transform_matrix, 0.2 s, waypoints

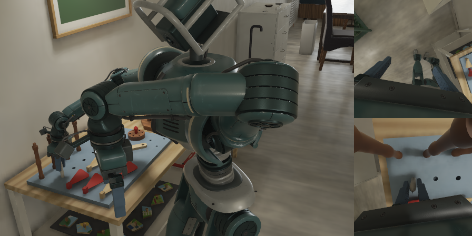R 433 -455 829, 12 -8 -99, -56 -83 0, 21. L 329 256 1158, 0 0 -100, 0 -100 0, 110. Base. Camera 411 876 1613, -31 -85 -42, -93 35 -3
right matrix: 0.817 -0.564 0.121 0.433 -0.559 -0.826 -0.080 -0.455 0.145 -0.003 -0.989 0.829; gripper: 0.021
left matrix: 1.000 0.000 0.001 0.329 0.000 -1.000 0.000 0.256 0.001 0.000 -1.000 1.158; gripper: 0.110
base: 0.000 0.000 0.000

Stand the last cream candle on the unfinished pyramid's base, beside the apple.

right matrix: 0.817 -0.564 0.122 0.432 -0.558 -0.826 -0.080 -0.455 0.146 -0.003 -0.989 0.829; gripper: 0.000
left matrix: 1.000 0.000 0.000 0.329 0.000 -1.000 0.000 0.256 0.000 0.000 -1.000 1.158
